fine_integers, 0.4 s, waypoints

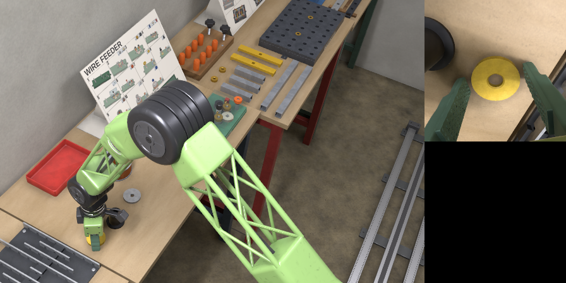R 833 289 8, 0 0 -100, -91 42 0, 64. Base. Camera -18 574 1352, 55 -42 -72, -53 -85 9
83335,28893,765,-16918,26436,-49,6420,0,0,0

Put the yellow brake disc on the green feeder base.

83330,28891,770,-17008,26379,-48,4153,-4,6,1
